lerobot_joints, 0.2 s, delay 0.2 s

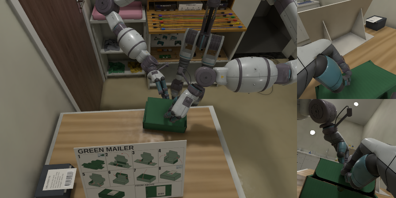R joints 49 56 -89 115 -82 -41 147, 554 -61 120, 58 61 -54, 57 17 80, 0, tips 14 53 149, 30 60 154, 9 55 85. L joints 74 40 -91 110 26 -56 102, 654 -13 119, 4 -42 -91, -99 -10 1, 0, tips 20 -46 149, 29 -60 154, 9 -55 81. Torso joints 557. Base. Camera 1091 73 818, -56 -24 -79, -40 91 1
{"right_j1.pos": 49.0, "right_j2.pos": 56.2, "right_j3.pos": -89.4, "right_j4.pos": 114.6, "right_j5.pos": -81.7, "right_j6.pos": -41.2, "right_j7.pos": 146.7, "right_grip.pos": 0, "right_thumb_x.pos": 14.3, "right_thumb_y.pos": 53.2, "right_thumb_z.pos": 148.8, "right_index_x.pos": 30.2, "right_index_y.pos": 60.1, "right_index_z.pos": 154.1, "right_middle_x.pos": 8.5, "right_middle_y.pos": 54.8, "right_middle_z.pos": 85.3, "left_j1.pos": 73.6, "left_j2.pos": 39.7, "left_j3.pos": -90.6, "left_j4.pos": 109.8, "left_j5.pos": 26.4, "left_j6.pos": -55.9, "left_j7.pos": 101.8, "left_grip.pos": 0, "left_thumb_x.pos": 19.8, "left_thumb_y.pos": -46.0, "left_thumb_z.pos": 149.5, "left_index_x.pos": 28.8, "left_index_y.pos": -60.4, "left_index_z.pos": 154.0, "left_middle_x.pos": 9.1, "left_middle_y.pos": -54.9, "left_middle_z.pos": 81.3, "t1.pos": 556.6, "forward.pos": 0.0, "left.pos": 0.0, "turn_left.pos": 0.0}

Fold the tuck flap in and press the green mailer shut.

{"right_j1.pos": 48.1, "right_j2.pos": 55.4, "right_j3.pos": -89.6, "right_j4.pos": 112.7, "right_j5.pos": -83.8, "right_j6.pos": -41.7, "right_j7.pos": 148.3, "right_grip.pos": 0, "right_thumb_x.pos": 21.4, "right_thumb_y.pos": 78.9, "right_thumb_z.pos": 139.0, "right_index_x.pos": 33.4, "right_index_y.pos": 37.3, "right_index_z.pos": 141.9, "right_middle_x.pos": 8.5, "right_middle_y.pos": 54.8, "right_middle_z.pos": 82.3, "left_j1.pos": 72.7, "left_j2.pos": 39.6, "left_j3.pos": -90.6, "left_j4.pos": 110.2, "left_j5.pos": 25.3, "left_j6.pos": -56.1, "left_j7.pos": 102.4, "left_grip.pos": 0, "left_thumb_x.pos": 21.3, "left_thumb_y.pos": -54.5, "left_thumb_z.pos": 146.5, "left_index_x.pos": 30.0, "left_index_y.pos": -50.8, "left_index_z.pos": 148.8, "left_middle_x.pos": 9.1, "left_middle_y.pos": -55.0, "left_middle_z.pos": 78.2, "t1.pos": 556.5, "forward.pos": 0.0, "left.pos": -0.1, "turn_left.pos": 0.0}
